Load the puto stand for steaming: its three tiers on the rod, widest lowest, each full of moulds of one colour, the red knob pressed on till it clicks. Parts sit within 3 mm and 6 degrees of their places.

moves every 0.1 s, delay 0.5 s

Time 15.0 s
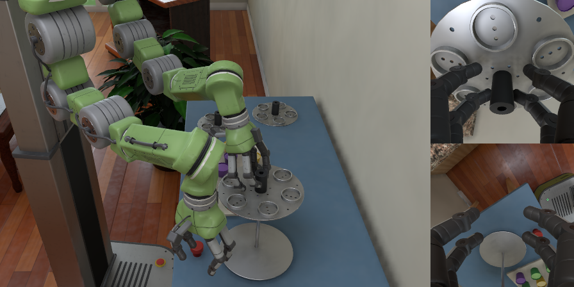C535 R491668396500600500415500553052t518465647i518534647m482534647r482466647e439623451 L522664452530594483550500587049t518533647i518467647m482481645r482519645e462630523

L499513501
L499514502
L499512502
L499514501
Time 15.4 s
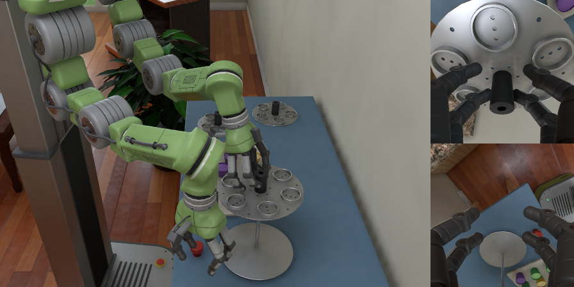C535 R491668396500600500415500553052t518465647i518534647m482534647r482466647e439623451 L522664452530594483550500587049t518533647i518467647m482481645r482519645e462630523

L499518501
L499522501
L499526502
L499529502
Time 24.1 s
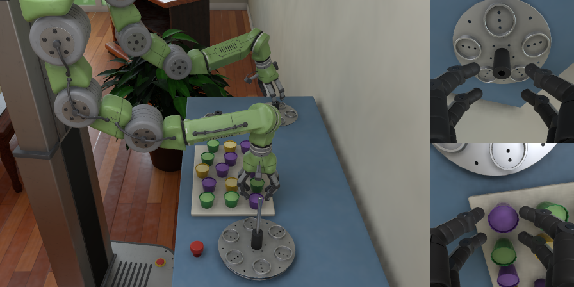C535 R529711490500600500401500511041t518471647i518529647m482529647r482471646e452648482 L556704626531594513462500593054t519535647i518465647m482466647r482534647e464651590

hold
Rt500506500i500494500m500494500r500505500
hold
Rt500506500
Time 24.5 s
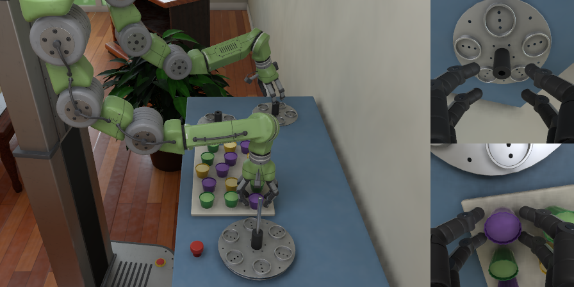C535 R529716490499600500401499511041t518471647i518529647m482529647r482471646e452649482 L556704626531594513462500593054t519535647i518465647m482466647r482534647e464651590

Rt500506500i500494500m500494500r500505500
Rt500506500i500494500m500494500r500505500
Rt500500499i500494500m500499500
Rt500503499i500497499m500496499r500502500
Rt500507498i500492497m500491497r500507498
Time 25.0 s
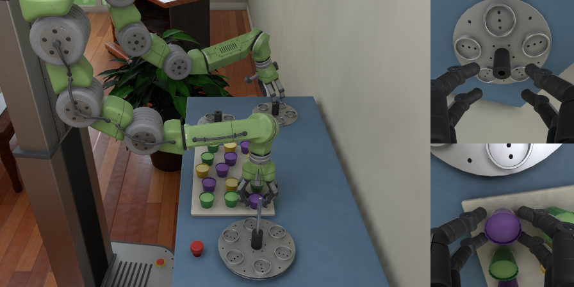C535 R529716490500600500401500511032t518476647i518524647m482524647r482475646e452649482 L556704626531594513462500593054t519535647i518465647m482466647r482534647e464651590

Rt500511497i500488495m500486495r500512496
Rt500512496i500486495m500485495r500514495
R499494500t500510496
R499483500500498499500
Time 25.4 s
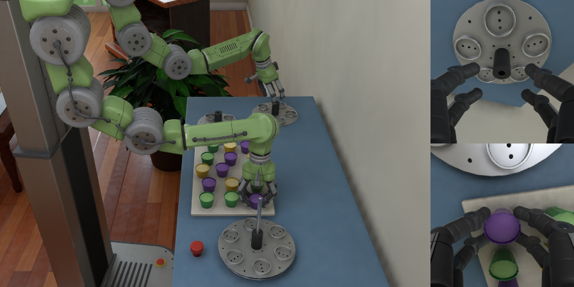C535 R529716490500600500401500511027t519478647i518521648m482523648r482477647e452649482 L556704626531594513462500593054t519535647i518465647m482466647r482534647e464651590

R502473495500495500500m500485495
R508467488500489500500t499509497
R517471478500485500500
R526486467500484500500
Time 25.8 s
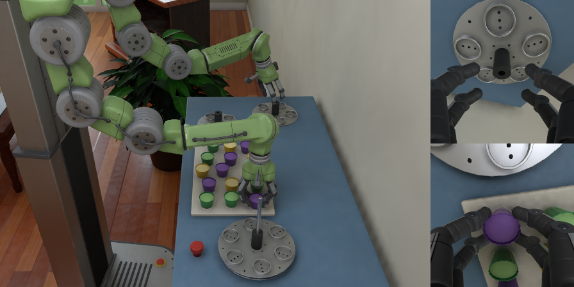C535 R529716490500600500401500511023t519480647i518520646m482521647r482478646e452649482 L556704626531594513462500593054t519535647i518465647m482466647r482534647e464652590

R532496459500484500500
R532500456500484500500
R524500454500484500500
R513500450499484499500
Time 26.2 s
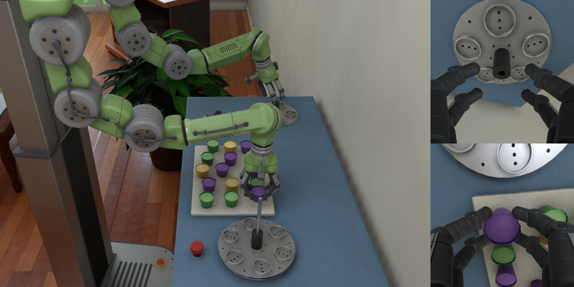C535 R532704487501600500400501500023t519481646i518520646m482521647r482479646e456645480 L556704626531594513462500593054t519535647i518465647m482466647r482534647e464651590

R501501449499484499500
R490502450500485499500
R487503459500488499500
R490506472499491499500
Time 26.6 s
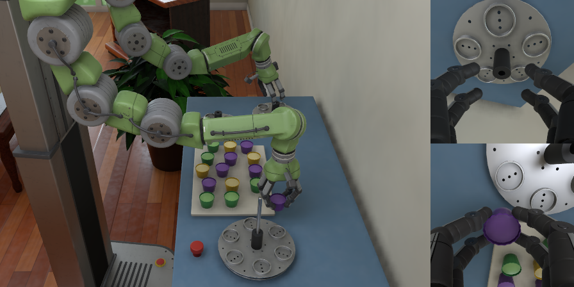C535 R545703470499600500403499475023t519481646i518519646m482521647r482479646e469637473 L556704626531594513462500593054t519535647i518465647m482466647r482534647e464652590

R494506484499495500500
hold
hold
hold
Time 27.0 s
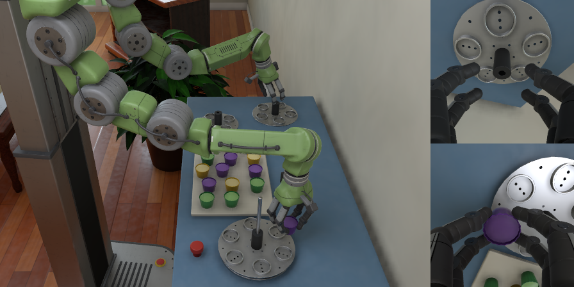C535 R545704448500600500411500454023t519481646i518519646m482521647r482479646e469636464 L556704626531594513462500593054t519535647i518465647m482466647r482534647e464652590

hold
hold
hold
hold
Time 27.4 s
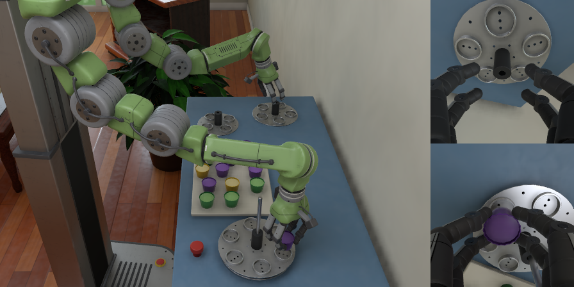C535 R543706442500600500414500448023t519481646i518519646m482521647r482479646e469636463 L556704626531594513462500593054t519535647i518465647m482466647r482534647e464652590

R499499500
hold
hold
R497506499
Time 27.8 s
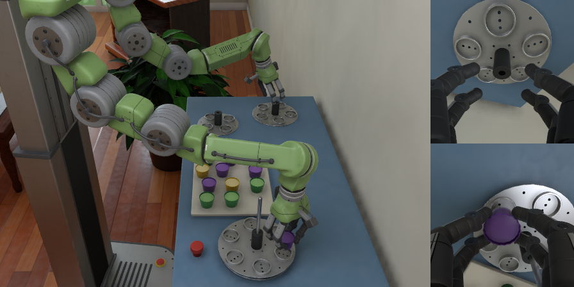C535 R543706442500600500414500448023t519481646i518519646m482521647r482479646e469636463 L556704626531594513462500593054t519535647i518465647m482466647r482534647e464652590

R497513498
R497515499
R499512499
R499510499
R499508500
R498505500
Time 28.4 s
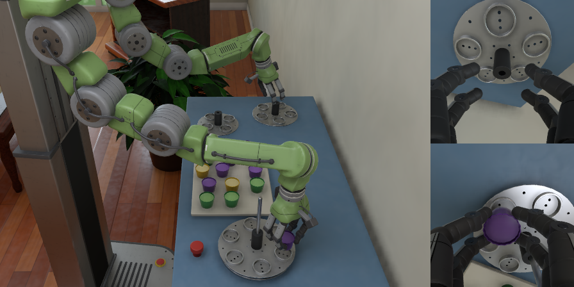C535 R543708442500600499414500448023t519481646i518519646m482521647r482479646e469637462 L556704626531594513462500593054t519535647i518465647m482466647r482534647e464652590

hold
hold
Rt500504499i500494498m500493498r500507498
Rt500501500i500500501m500500501r500501500
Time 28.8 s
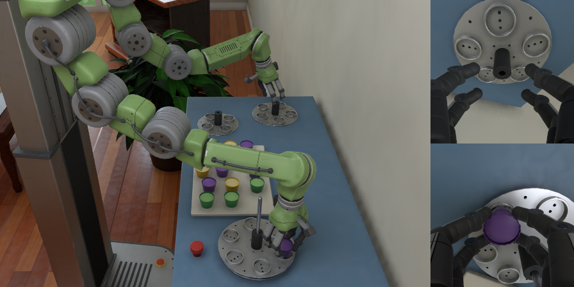C535 R543713442500600500414500448023t519481646i518519646m482521647r482479646e469638462 L556704626531594513462500593054t519535647i518465647m482466647r482534647e464652590

Rt500499500i500501500m500501500r500499500
Rt500499500i500502500m500502500r500499500
Rt500498499i500502499m500502499r500498499
Rt500497500i500503500m500503500r500498500
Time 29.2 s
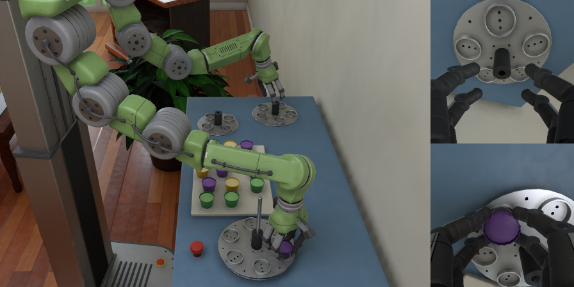C535 R543714442500600500414500448023t519481646i518519646m482521647r482479646e469638462 L556704626531594513462500593054t519535647i518465647m482466647r482534647e464652590

Rt499492500i500507500m500506500r500493500
Rt499491500i500507500r500492500
Rt499494500r500495500
Rt500499500r500499500
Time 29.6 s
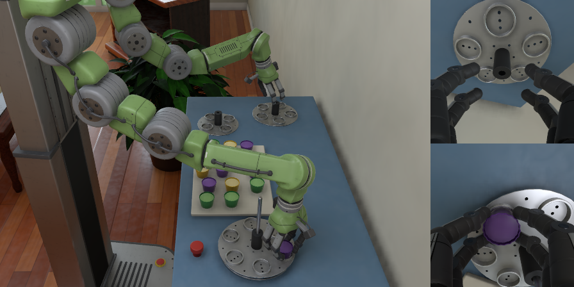C535 R543714442500600500414500448027t519478647i518521647m482523647r482476646e469638462 L556704626531594513462500593054t519535647i518465647m482466647r482534647e464652590

R499493500
R499483500500502500500
R501475506500506500500
R504470516501511500500
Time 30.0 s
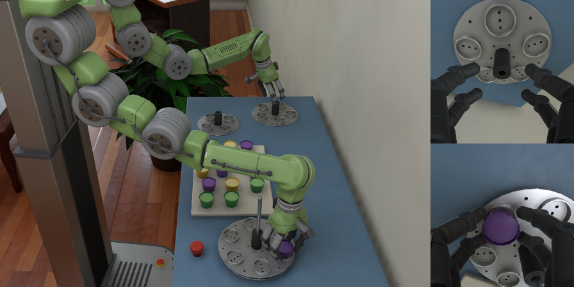C535 R543714442500600500414500448041t519470647i518528647m482528647r482470646e469638462 L556704626531594513462500593054t519535647i518465647m482466647r482534647e464652590

R508475527501515500500
R512488539500516500500
R511497547500516500500
R506499550500516500500
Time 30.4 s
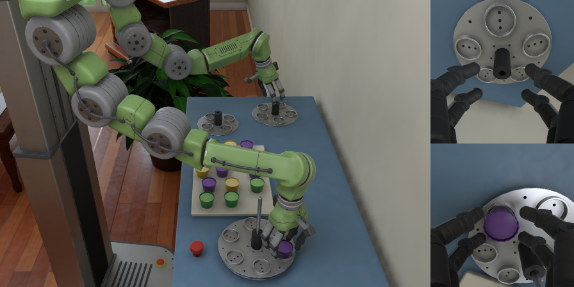C535 R543711442500600499414500449042t519471647i518529646m482529647r482470646e469637462 L556704626531594513462500593054t519535647i518465647m482466647r482534647e464652590

R498500550500517500500
R490500548501517500500
R485500548501516500500
R482500548501516500500
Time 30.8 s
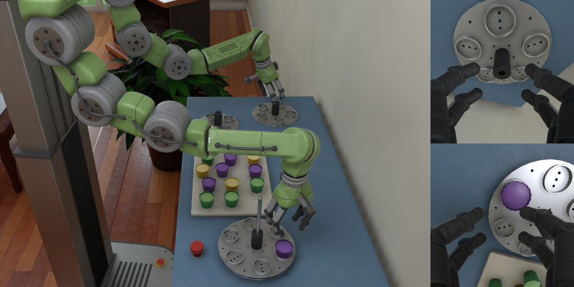C535 R547702456500600500404500471042t519471647i518529646m482529647r482470646e471636469 L556704626531594513462500593054t519535647i518465647m482466647r482534647e464652590

R482500547501516500500
R483501546501516500500
R483501547500516500500
R483500547500516501500
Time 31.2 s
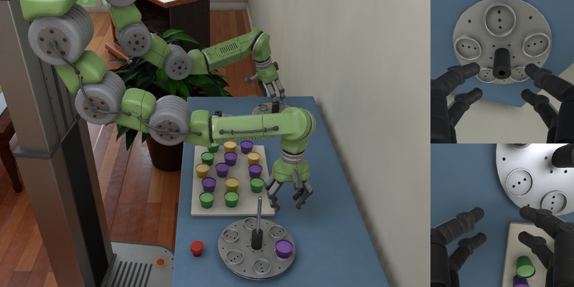C535 R547702475500600499400500493042t519471647i518529646m482529647r482470646e469638476 L556704626531594513462500593054t519535647i518465647m482466647r482534647e464652590

R484501546501516500500
R485502546501516500500
R487504540501514500500
R492503529501511500500
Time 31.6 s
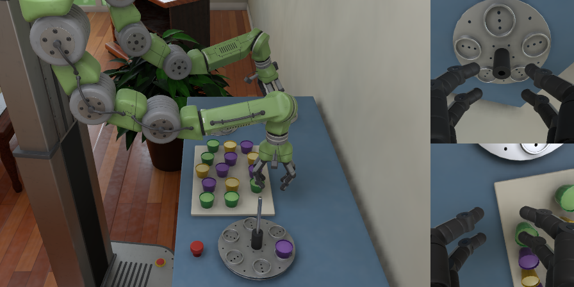C535 R539702499501600499402501520042t519471647i518529646m482529647r482470646e462643487 L556704626531594513462500593054t519535647i518465647m482466647r482534647e464651590

R495503517501506500500
R498502507501502500500
hold
R499499498
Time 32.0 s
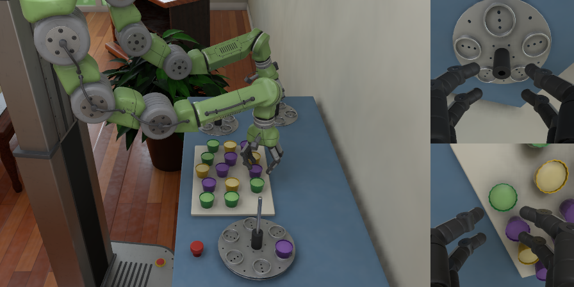C535 R533703517500600499409501540042t519471647i518529646m482529647r482470646e459644493 L556704626531594513462500593054t519535647i518465647m482466647r482534647e464652590

hold
hold
hold
R499499498
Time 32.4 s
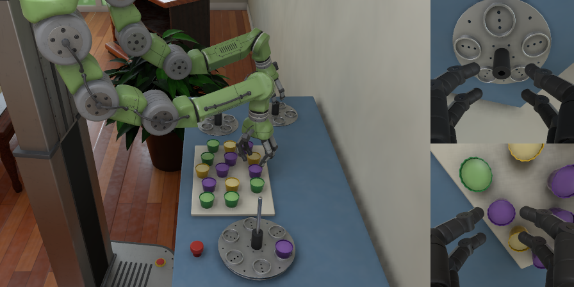C535 R531705526500600500413500550042t519471647i518529646m482529647r482470646e459645496 L556704626531594513462500593054t519535647i518465647m482466647r482534647e464652590

hold
hold
hold
R499506499
R499514499
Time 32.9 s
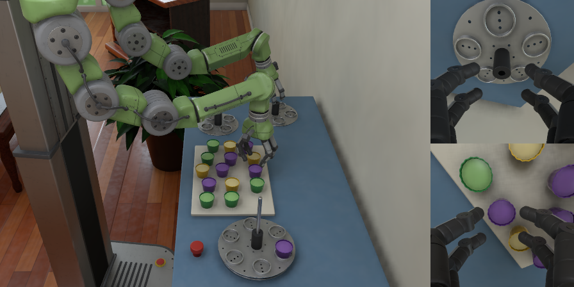C535 R531705526500600500413500550042t519471647i518529646m482529647r482470646e459645496 L556704626531594513462500593054t519535647i518465647m482466647r482534647e464652590

R499519499
R499519500
R499517499
R499514499
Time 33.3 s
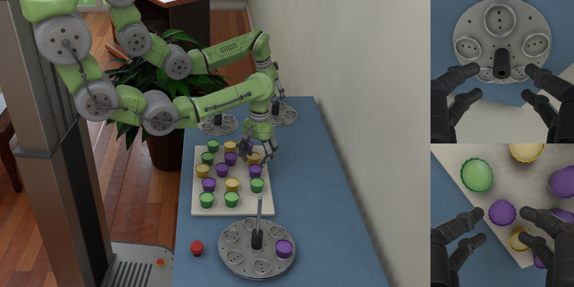C535 R531706526500600500413500550042t519471647i518529646m482529647r482470646e459645496 L556704626531594513462500593054t519535647i518465647m482466647r482534647e464652590

R498507499
hold
R499499499
hold
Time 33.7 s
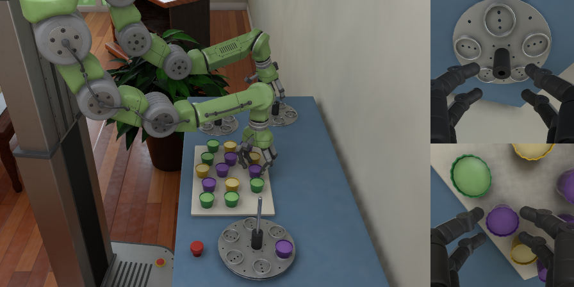C535 R531713526500600500413500550042t519471647i518529646m482529647r482470646e460646496 L556704626531594513462500593054t519535647i518465647m482466647r482534647e464652590

Rt500503500i500498500m500497500r500502501
Rt500505500i500495500m500495500r500504501
Rt500505500m500495500r500504500
Rt500505500i500495500m500495500r500505500
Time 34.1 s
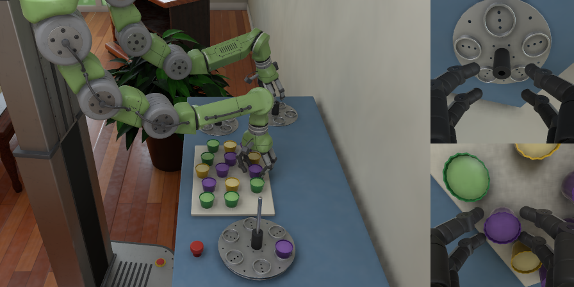C535 R531716526500600500413500550042t519471647i518529646m482529647r482470646e459647496 L556704626531594513462500593054t519535647i518465647m482466647r482534647e464652590

Rt500505500i500495500m500495500r500506500
Rt500505500m500494500
Rt500499500i500495500m500499500r500505500
Rt500499500i500501500r500506500
Rt500505499i500496499m500494498r500505499
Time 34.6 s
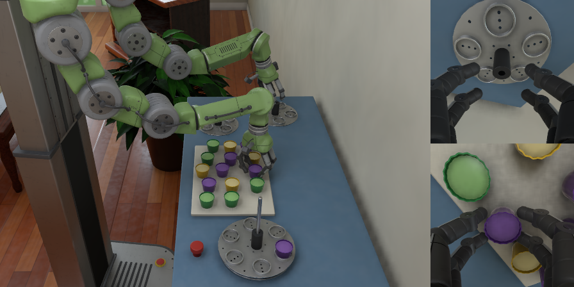C535 R531716526500600500413500550033t519475647i518525646m482525647r482473647e460647496 L556704626531594513462500593054t519535647i518465647m482466647r482534647e464652590

Rt500509497i500491497m500488496r500510496
R499498499i500489497r500510496
R499488499
R499477498
